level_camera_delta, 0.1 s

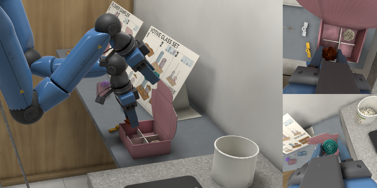R 58 541 1356, 60 74 30, 25 18 -95, 49. L 4 763 1469, 29 95 11, 33 0 -94, 45. Base. Camera 848, 2 41 91, 100 -5 0

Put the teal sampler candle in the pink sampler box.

R501500500500500500498 L500508500500500500498 B500500500
